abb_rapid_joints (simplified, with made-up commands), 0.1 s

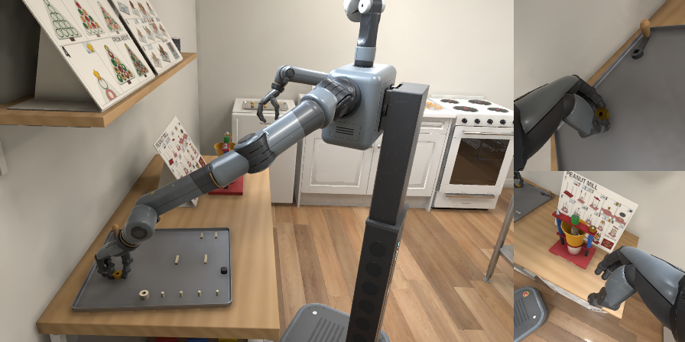R joints 24 72 -20 116 88 -73 13, 514 -255 273, -32 13 -94, 83 51 -21, 40, tips 17 18 124, 26 75 125, 6 75 124, -15 75 121. L joints 26 65 -49 41 106 -24 -19, 513 697 21, 1 0 -100, -95 -32 -1, 23, tips 17 -23 124, 25 -64 125, 6 -62 125, -13 -40 67. Torso joints 841. Base. Camera -257 1271 739, 44 -81 -40, -87 -49 3
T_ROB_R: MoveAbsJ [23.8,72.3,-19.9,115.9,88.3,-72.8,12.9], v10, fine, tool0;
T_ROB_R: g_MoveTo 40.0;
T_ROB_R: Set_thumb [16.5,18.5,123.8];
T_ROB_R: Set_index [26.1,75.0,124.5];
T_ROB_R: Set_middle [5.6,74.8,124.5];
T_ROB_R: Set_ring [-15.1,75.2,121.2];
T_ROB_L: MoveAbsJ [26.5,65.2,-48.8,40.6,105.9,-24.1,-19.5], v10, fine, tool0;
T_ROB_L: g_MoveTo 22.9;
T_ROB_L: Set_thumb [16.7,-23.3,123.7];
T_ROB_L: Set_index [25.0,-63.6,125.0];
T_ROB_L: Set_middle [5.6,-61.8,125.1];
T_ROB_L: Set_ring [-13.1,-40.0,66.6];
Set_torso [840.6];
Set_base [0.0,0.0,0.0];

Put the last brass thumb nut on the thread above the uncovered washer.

T_ROB_R: MoveAbsJ [23.9,72.3,-20.0,115.8,88.3,-72.8,12.9], v10, fine, tool0;
T_ROB_R: g_MoveTo 39.9;
T_ROB_R: Set_thumb [16.6,18.2,123.9];
T_ROB_R: Set_index [26.0,75.5,124.7];
T_ROB_R: Set_middle [5.6,74.5,124.2];
T_ROB_R: Set_ring [-15.5,75.5,121.2];
T_ROB_L: MoveAbsJ [26.6,65.0,-48.7,40.3,106.0,-24.2,-19.8], v20, fine, tool0;
T_ROB_L: g_MoveTo 7.0;
T_ROB_L: Set_thumb [17.7,-35.8,121.3];
T_ROB_L: Set_index [24.1,-57.5,123.3];
T_ROB_L: Set_middle [5.6,-59.6,123.1];
T_ROB_L: Set_ring [-13.1,-40.0,64.1];
